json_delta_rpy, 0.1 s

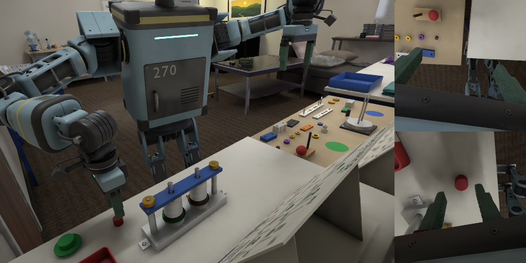R 434 -358 58, 0 0 -100, -99 -15 0, 45. L 394 298 313, 0 0 -100, 0 -100 0, 110. Base. Camera 900 -379 462, -78 44 -45, 51 86 -4

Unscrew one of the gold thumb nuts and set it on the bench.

{"right": {"position": {"x": 1.9, "y": 1.2, "z": 4.9}, "rotation": {"roll": 0.0, "pitch": -0.1, "yaw": -6.8}}}
